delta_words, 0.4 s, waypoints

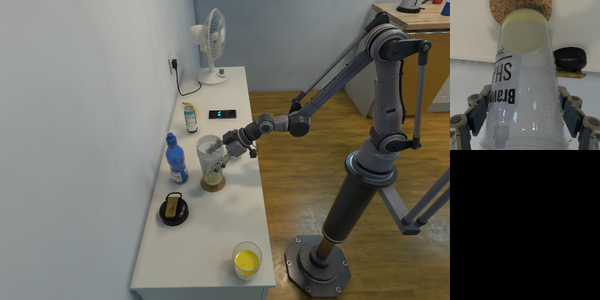R -75 619 596, -77 64 -3, 8 5 -100, 81. Camera 1558, -3 69 72, 100 4 0

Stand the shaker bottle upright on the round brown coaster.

R left 7 down 14 away 17 tipnear 3 cw 1 tipright 1 close 9
